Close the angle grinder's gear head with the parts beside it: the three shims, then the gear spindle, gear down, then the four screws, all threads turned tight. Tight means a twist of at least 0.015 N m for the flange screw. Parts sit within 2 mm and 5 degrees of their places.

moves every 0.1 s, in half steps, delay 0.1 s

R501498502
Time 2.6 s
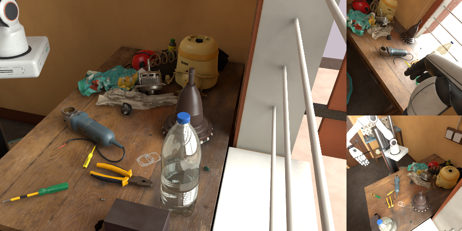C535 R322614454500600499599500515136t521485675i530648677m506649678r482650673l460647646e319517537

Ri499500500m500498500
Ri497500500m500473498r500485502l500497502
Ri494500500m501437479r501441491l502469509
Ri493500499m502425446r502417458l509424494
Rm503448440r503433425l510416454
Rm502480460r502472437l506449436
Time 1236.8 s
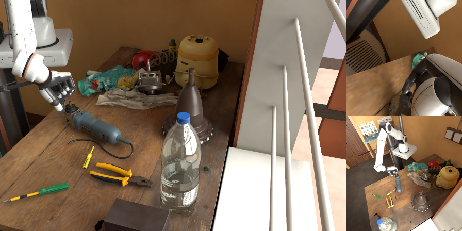C535 R402671505528595510467500594000t524553655i526580657m509560598r486557589l469557579e374538539

R502500500500456502500r500500503l500500502
R502500500499484504500m500501503r500500503l500500502
R500500502
Rm500501502l501499501
Rm499502502l501499501
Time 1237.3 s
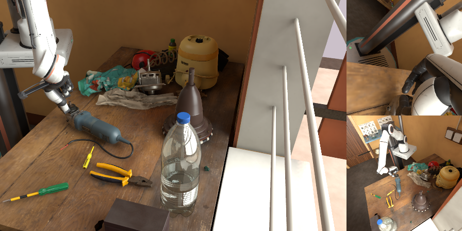C535 R402672505524596516443500582000t524553655i526580657m509560604r486557594l469557582e378539539

hold
Rl500499501
R501500502
Rl501499501
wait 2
R500500502500502500500t500505500i500494500
R500500502500510500500
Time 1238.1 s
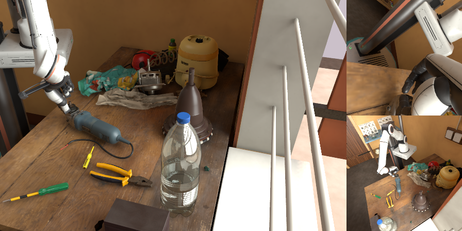C535 R402672505523596516443500582000t524553655i526580657m508562605r486557594l470555584e378539539

R500498502500534500500t500505499
R499498504500560498500t500501499i501497498
R499500506500572498500t501502498i501495497m500500498r500500497l500500498
R499500504500574500500t501504497i501494496m500500495r500500496l500500496
R501498504498576500500t501506497r500500496l501501496
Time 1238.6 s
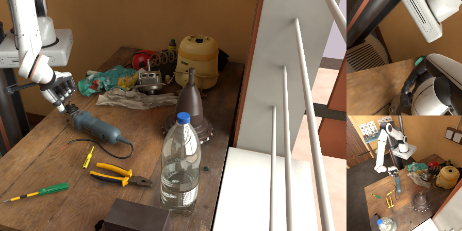C535 R402672505528596504487500599000t524555655i527577657m509562604r486557592l470555583e370536539

R501496504499570498500i501494497m500500495r500500496l501501496
R499496504500544498500m500500496r500500496l501501496
Rm500500496r500500496
R500498502m500500496r500501496l500501497
Rt501506497i500495498m500500496r499501496l500501497
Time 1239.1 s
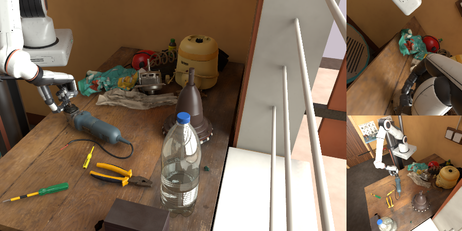C535 R402672505527596493528500596000t524555655i526577657m509562596r486557586l470557577e365532542

Rt501504498i500497499m500500496r499501496
Rt501503498i500498499m500501498r500501499l500501499
R500498502498498500500t500501499i500499499m500500501r500500501l500500501
R500498502498492500500t500499500i500501500m500500503r500500502
R500498500500468500500i500502500
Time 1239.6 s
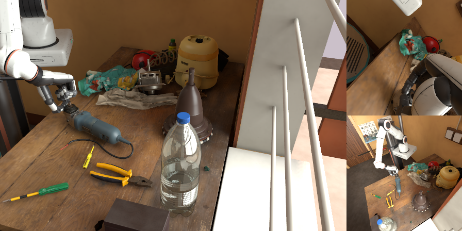C535 R402672505528596492526500597000t524555655i526577657m509562593r486558583l469558575e365532542

R500500500500442500500t500498500i500502500m500500501
R500500498500430500500i500502500m500500503r500499503l500499502
R500500498501428502500m500499506r500499506l500500504
R500500498501428502500m500500507r500500506l500500504
R502502499500432502500m500500507r500501505l500500504
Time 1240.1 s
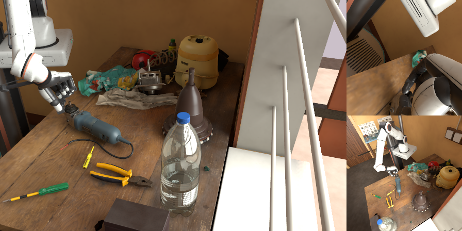C535 R402672505528595509470500595000t524553655i526580657m509561599r486557589l469557578e374538538

R502500500500458502500m500500503r500500503
Rm500500503r500500503l500500502
Rl501500502
Rt500500499
Rt500503499i500496499l501498502
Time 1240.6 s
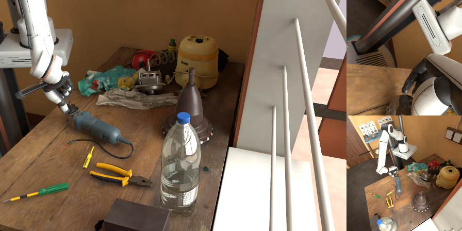C535 R402672505525596516447500585000t524553655i526580657m509561605r486557594l470557583e378539539

R500500502500502500500t500505500i500494500
R500500502500508500500
R499500504500532500500t500499500i500499500
R499500504498556500500t501502498i501497497m500500499r500500499l500500499
R499498506498568500500t501504497i501495497m500500496r500500496l501501497
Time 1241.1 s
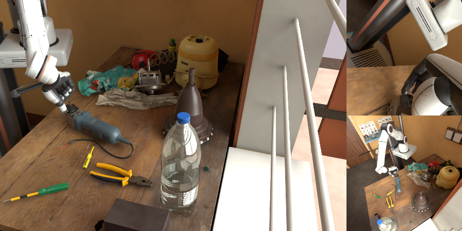C535 R402672505527596509468500595000t524555655i526577657m509561605r486557594l470555584e374538538

R499498506500572500500t501506497i501495497m500500495l501501496
R499498504500572498500m500500495r500500496l501501496
R499498504500566498500m500500495r500500496l501501496
R499496504499542498500i501495498m500500496r500500496
Rm500500496r499501496l500501497
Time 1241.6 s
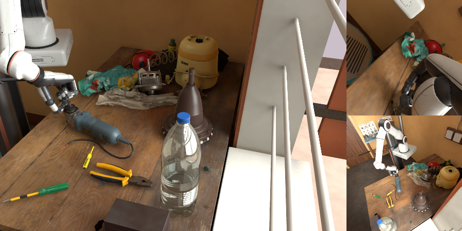C535 R402672504527596493526500596000t524555655i527576656m509562597r486557587l471557578e365532542

Rt502507497m500500496r499501496l500500497
R500498502500500500500t501506497i500496498m500500496r500501496l500501497
Rt501504498i500498499m500501496r500501497l500501497
Rt501503498m500502499r500502499l500501499
Ri500499499m500501501l500500501
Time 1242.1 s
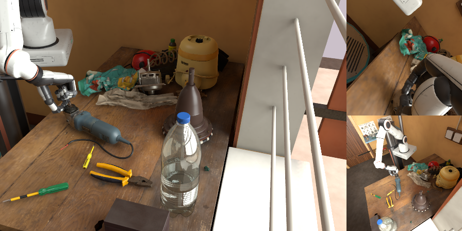C535 R402672505527596492527500596000t524555655i526576657m509563591r486559582l469559574e364532542

R500498502500498500500t500501500i500499500m500499501r500500501
R500498502500492500500t500499500i500501500r500499500
R498498500500468500500t500498500
R498500500500442500500t500497500i500502500
R500500498500430500500t500499500i499503500m500500502r500499501l501499501
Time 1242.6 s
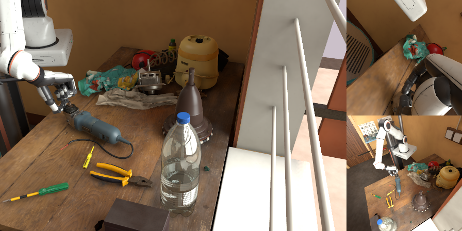C535 R402672505529596499504500600000t524553655i526577657m510562592r486558582l469558575e368534540

R502500499500428500500m500501505r500498504l501498504
R502500499500426502500m500500506r500497505l501498506
R502500499500430502500m499500503r500500507l500500505
R502500499501458502500m499500503l500500504
Rm500500503r499501505
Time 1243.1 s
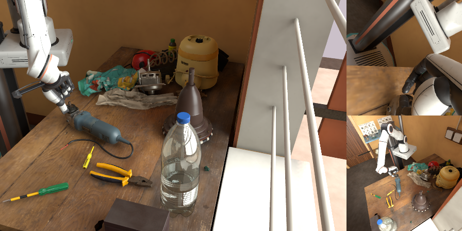C535 R402672505525595516447500585000t524553655i526580657m509562598r486557590l470556582e377539539

R500500502500498502500m500500503l500500502
Rm500500503l500499502
Rt500504500i500497500m500500506
R500498502500502500500t501506500i501495500
R500498502500508500500i501494499
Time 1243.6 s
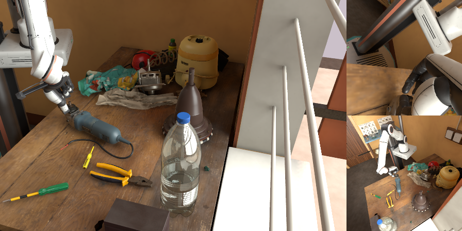C535 R402672505524596516446500584000t524555656i526578657m509561605r486557593l469555584e378540539

R499498504498532500500t500501499i500499499m499501500l501500500
R499500506498558500500t500503497i500497497m500501498r500501498l501500499
R499500506500570500500t501505496i501495496m500499495r500500496l501501496
R499498506500572500500m500500495r500500496
R499496506500572498500t501506497m500500495r500500496l501501496
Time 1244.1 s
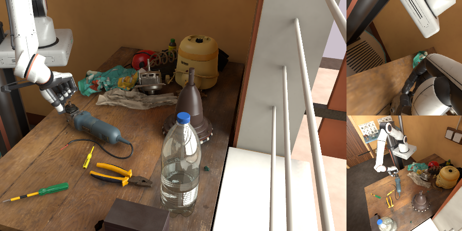C535 R402672505528596502495500600000t524555655i526577656m509561601r486557590l470556581e370536539

R499498506499568498500i501495498m500500495r500501496l501501497
R497498503499542498500m500500496r500501496l501501497
Rm500500496r500501496l500501497
R500498502m500500496r500501496l500501497
Rm500500496r500501496l500501497
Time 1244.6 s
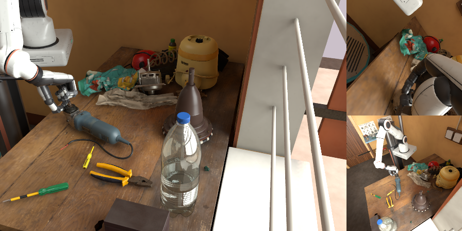C535 R402672504528596492527500596000t524555655i526577657m509562594r486558584l470558576e364532542

R500498502500500500500t501505498i501496498
R500498502500498500500t500502499i500499499m500500501r500500501l500500501
R500498502500492500500t500499500i500501500m500500503r500499503
R500498500500468500500t500498500
R500498500500442500500t500497500i500502500r500500501
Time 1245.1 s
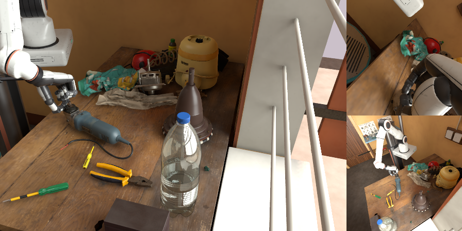C535 R402672505529596495516500599000t524555655i527578657m509562594r486558584l469558576e366533541

R502500499500430500500t500498500m500500503r500500502l500499502
R500500498500426500500i499502500m500500507r500501505l501497504
R500500498500426502500m500500507r500499506l501498504
R502500499500430502500m499500506r500499506l501498504
R504500499500458502500r500500503l500500502
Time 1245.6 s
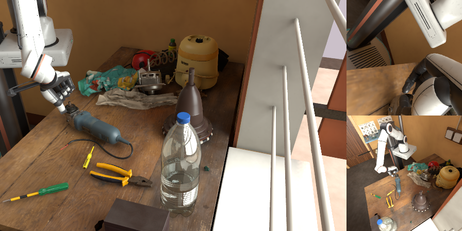C535 R402672505526595514451501587000t524553655i526581657m509561602r486557591l470555581e376539539

R502500500500486502500m500500503r500500503l500500503
R500500502500498502500
Rl501500502
hold
Rt500503500i500497500
R500498502500502500500t501505500i501495500
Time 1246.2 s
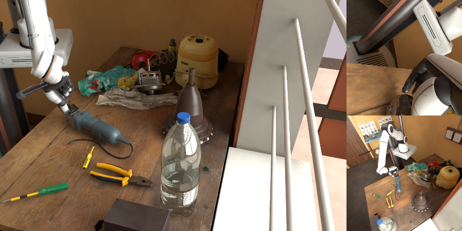C535 R402672505524596516446500584000t524553655i526580657m509561605r486557594l470555584e378539539

R500498502500508500500t500505500i501495500
R499498504500532500500t500504500i501495500
R499500504500558500500t500501498i500498498r499500499
R499500506500570500500t501503497i501496497m500500497r499501496l500501497
R499498506500574500500t501505496i501494496m500499495r500500496l501500496
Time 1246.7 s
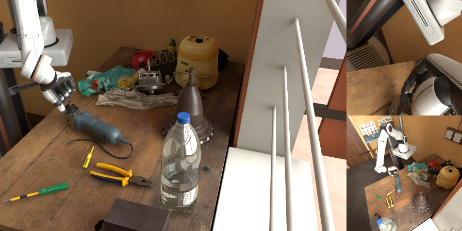C535 R402672505528596506481500598000t524556655i526577657m509561604r486557592l470556583e372537539

R501496506499572498500i501495497m500500495r500500496l501501496
R501498504499568498500t501506497m500500495r500500496l501501496
R500498502500544498500m500500495r500500496
Rm500500496r500501496l500501497
Rm500500496r500501496l500501497
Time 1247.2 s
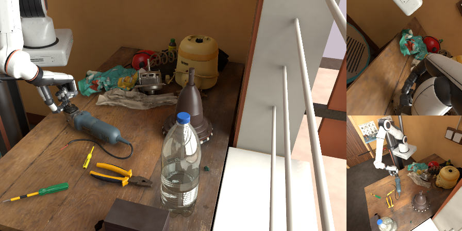C535 R402672504527596493527500596000t524556655i527577657m509561596r486557586l470557577e364532542

Rm500500496r500501496l500501497
hold
Rm500501497r499501497l500501497
hold
Rt501505498i500496498r500501499l500501499
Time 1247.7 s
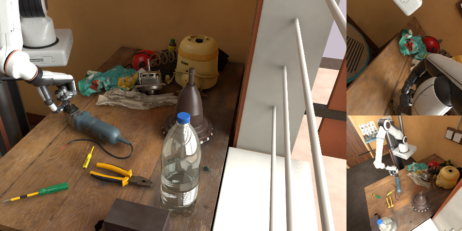C535 R402672504528596493527499596000t524556655i527577657m509562590r486558581l469559573e364532542

R500498502500498500500t500502499i500499499m500500501r500500501l500500501
R500498502500492500500t500499500i500501500m500499501
R500498502500466500500t500498500m500499501r500499501l501499501
R500498500498440500500i500502500
R502500499500430500500i500502500m500500503r500500502l501499502
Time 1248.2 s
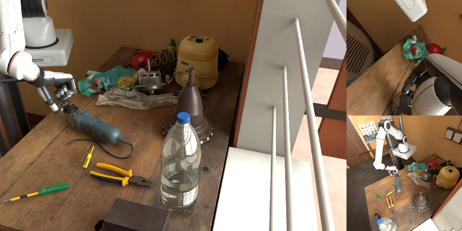C535 R402672505530595499503500600000t524554655i526579657m509561591r486558582l469559574e368535540

R502500499500428502500m500500508r500500505l501497504
R500500498500426502500m500500509r500499505l501496505
R500500498500430502500i499500500m499500509l500499506
R502502500500458502500m499500503r500500503l500500505
R502500500499484504500m500500503r500500503l500501504
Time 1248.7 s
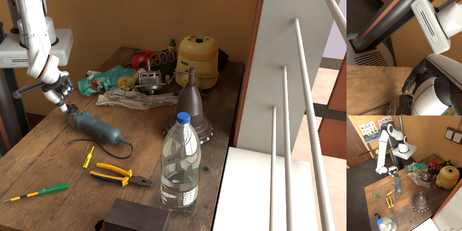C535 R402672505525595516446501584000t524554655i526580657m509561602r486557588l469556581e377539539

Rm500501503r500500503
Rr500500503l501500502
R500500502500502500500t500503500i500497500r500500504
Rt500505500i501495500
R500498502500508500500t500505500i501495500
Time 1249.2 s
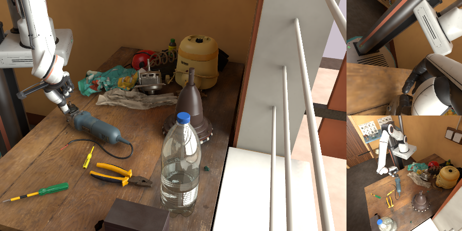C535 R402672505524596516445500584000t524556655i526578657m509561605r486557594l470555585e378540539

R499498504500534500500t500500499i500499499
R499500506500560500500t500502498i500497498m500500499r500501498l500500499
R499500506500570500500t501504497i501495497m500499495r500500496l500500496
R499498506499572498500t501506497i501495497r500500496l501500496
R501498506499574498500m500500495r500500496l501501496
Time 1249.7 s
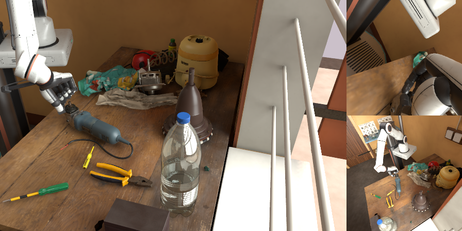C535 R402672505528596501494500600000t524556655i527577657m509561601r486557590l470556581e370536539

R501496506500568498500m500500495r500500496l501501496
R499496504500542498500r499500496
Rm500500496r499501496l500501497
R500498502m500500496r500501496l500501497
Ri501496498m500500496r500501496l500501497
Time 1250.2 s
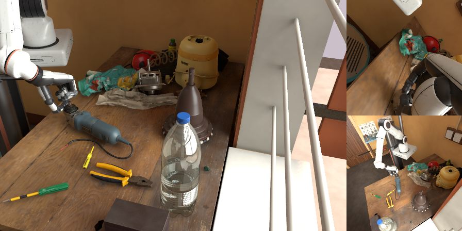C535 R402672504528596492527500596000t524556655i526577656m509561594r486557584l470558576e364532542

Rt501503498i501497499
R501498502500498500500t500501500i500499500m500500501r500500501l500500501
R501498502500492500500t500499500i500501500m500500503r500499503
R500498500500466500500t500498500r500500502
R498500500500440500500i500502500
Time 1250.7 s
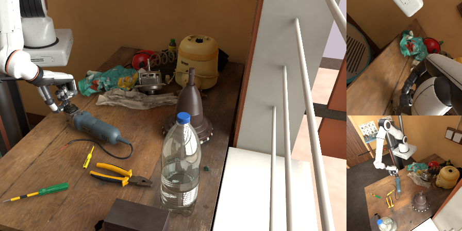C535 R402672505529596496515500599000t524555655i527578657m509561595r486557584l469558576e366533541

R500500498500430500500i499502500m500500504r500500503l500500502
R502500499500426500500t500499500m500500507l500499502
R502500499500424502500m500500503l500499502
R502502499500430502500m500500503r500500503l500500502
R502500500500456502500m500500503l500500502
